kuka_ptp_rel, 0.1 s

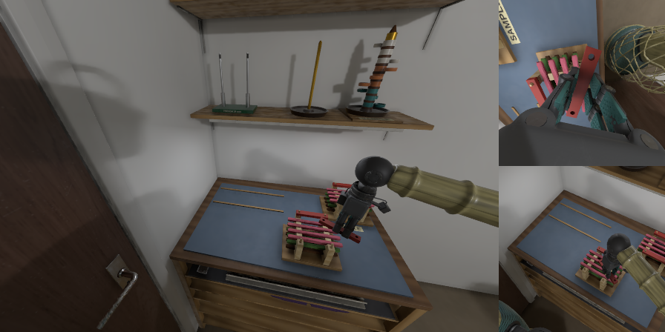R joints 130 83 59 134 -77 -89 3, 491 -374 217, 0 9 -100, -73 68 6, 21. Torso joints 671. Base. Camera 140 -11 694, 86 -9 -51, -11 -99 0

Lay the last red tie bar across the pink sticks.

PTP_REL {A1 -0.58, A2 -2.28, A3 -0.39, A4 0.72, A5 -0.47, A6 1.34, A7 -1.48}
GRIP(17.6)
